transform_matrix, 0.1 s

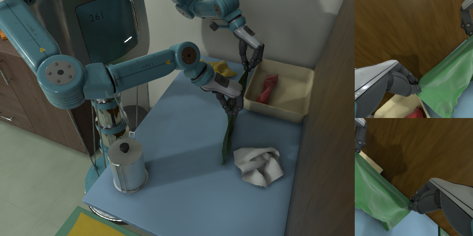R 535 55 1049, 8 18 -98, 92 36 14, 0, tips 12 44 124, 22 48 125, 4 51 125. L 475 283 1049, 15 -13 -98, -98 -14 -14, 0, tips 16 -40 125, 22 -51 126, 6 -46 124. Base. Camera 791 -495 1582, -45 55 -70, 77 63 0
right matrix: -0.380 0.922 0.075 0.535 0.915 0.363 0.179 0.055 0.138 0.137 -0.981 1.049; gripper: 0.000; thumb: 0.012 0.044 0.124; index: 0.022 0.048 0.125; middle: 0.004 0.051 0.125
left matrix: 0.116 -0.981 0.153 0.475 -0.982 -0.136 -0.129 0.283 0.147 -0.135 -0.980 1.049; gripper: 0.000; thumb: 0.016 -0.040 0.125; index: 0.022 -0.051 0.126; middle: 0.006 -0.046 0.124
base: 0.000 0.000 0.000

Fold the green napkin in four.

right matrix: -0.379 0.923 0.063 0.523 0.914 0.363 0.180 0.051 0.143 0.126 -0.982 1.037; thumb: 0.018 0.070 0.111; index: 0.019 0.031 0.116; middle: 0.005 0.042 0.120
left matrix: 0.117 -0.982 0.147 0.462 -0.983 -0.135 -0.122 0.280 0.140 -0.131 -0.981 1.037; thumb: 0.019 -0.070 0.112; index: 0.019 -0.030 0.116; middle: 0.005 -0.039 0.120
